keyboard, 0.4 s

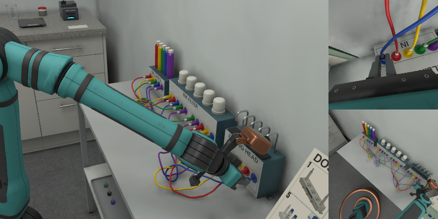R 241 643 798, 67 66 34, -39 -8 92, 13. Camera 710, 1 46 89, 100 -2 0

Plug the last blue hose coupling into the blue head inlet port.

> d14 f1 w6 l1 x12
